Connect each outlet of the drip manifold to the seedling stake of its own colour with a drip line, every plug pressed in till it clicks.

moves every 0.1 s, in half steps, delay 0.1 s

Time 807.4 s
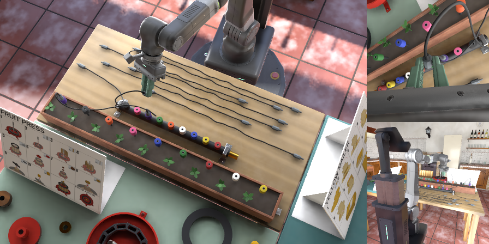C567 R452824411478581445430526566014e538767500

R458582512490482533500
R475588509488480532500
R486584506488480532500
R494572503489482530500
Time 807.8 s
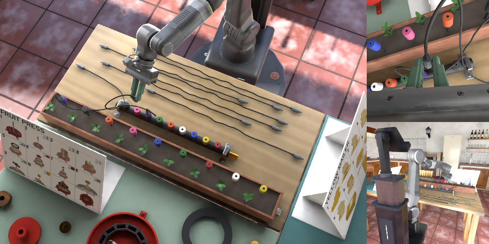C567 R444840413469571436418514555014e536767499

R499552502492484525500
R502530501494488520500
R502512501496494512500
hold
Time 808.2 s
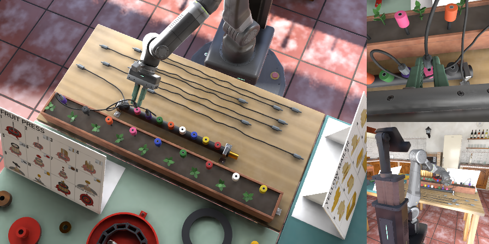C567 R443852414465560428411502545014e532768498

hold
hold
hold
hold
R503498499500498500500
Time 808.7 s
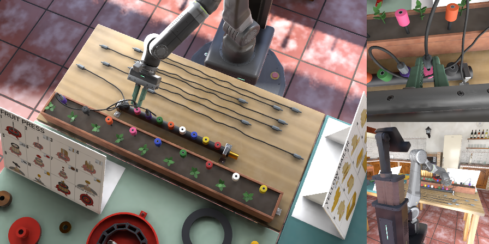C567 R443853414464559427410500544014e532768498

hold
R503500499
hold
hold
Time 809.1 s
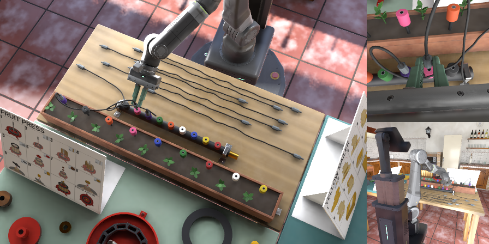C567 R443853414465559427410500544014e532768498

R502506501499500502500
R500512500
R500516500
R502518501
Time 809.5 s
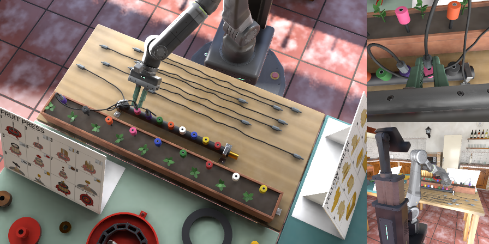C567 R443854413465558427410500544014e531768497

R502520501
R502524501
R502534501
R502538501501500498500
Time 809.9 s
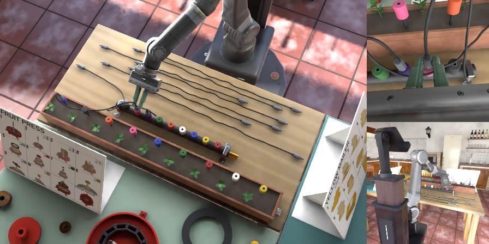C567 R443857414464557426410499544014e530768496

R501538498
hold
R502518501
R502510501
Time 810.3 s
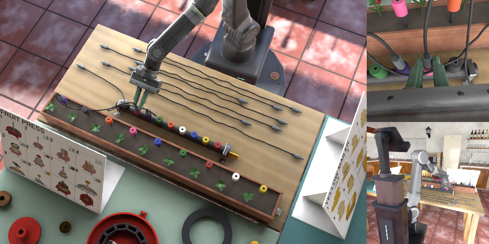C567 R443859413463555425410500544015e528769495

R502500501
R503492499
R503490499
hold
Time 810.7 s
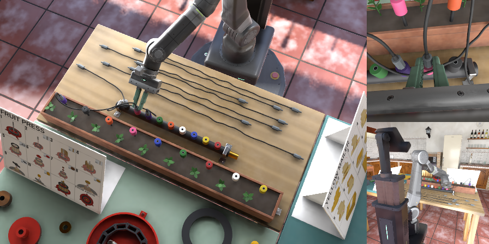C567 R443859413464558427410500544014e529769496

R502490501
hold
R502490501499500502510
hold
hold
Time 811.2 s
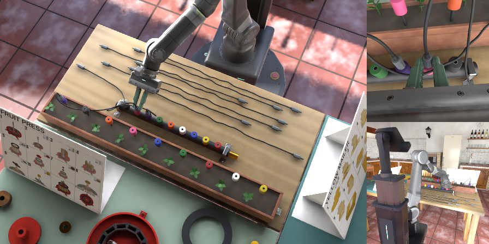C567 R443859413465559427410500544014e529768496

R504496502
R504500502
R506494510
R510482519
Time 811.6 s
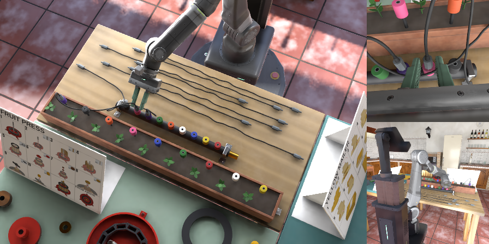C567 R443858413464558427410500544024e530768496

R514464530508494502500
R516450535520488506500
R509438534528484508500
R502434530529482508500
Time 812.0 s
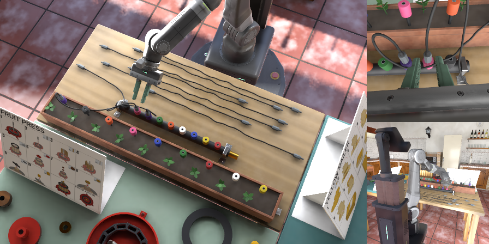C567 R446851419466562429408495540024e536767501

R490434528531482509500
R479436527531484509500
R467446528531482509500
R458454533531482509500
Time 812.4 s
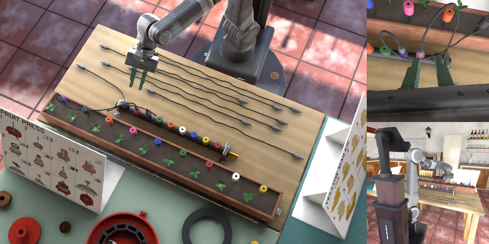C567 R444837426470575441405481525024e539766504

R449466537532482508500
R446474539531482509500
R443484540531482509500
R443490540531482509500
